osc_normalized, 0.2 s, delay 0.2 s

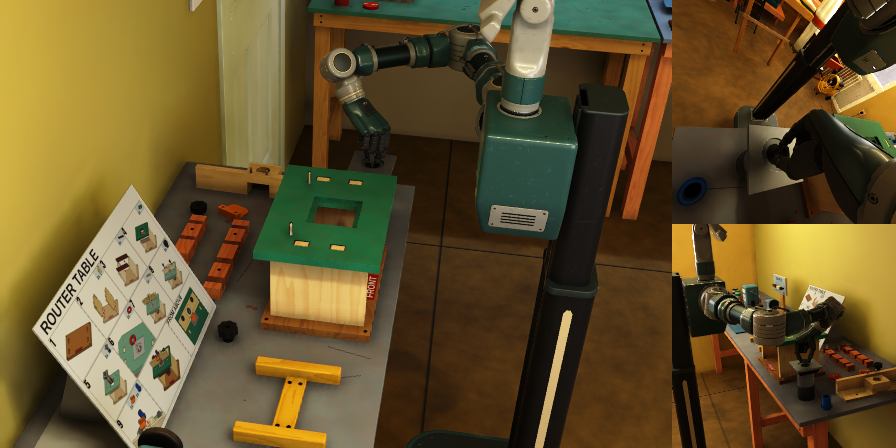R 344 -310 161, 0 0 -100, -84 55 0, 2, tips 15 35 124, 16 61 125, 6 44 70, -10 40 62, -21 39 56. Base. Camera 169 1534 1172, 11 -83 -55, -99 -16 3

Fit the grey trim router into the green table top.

[-0.003, 0.001, 0.080, 0.000, 0.000, 0.000, 1.00, 0.000, 0.000, 0.000, 0.000, 0.000, 0.000, 0.000, 0.000, -0.009, 0.001, 0.003, -0.008, -0.004, -0.003, -0.008, 0.000, 0.000, 0.000]
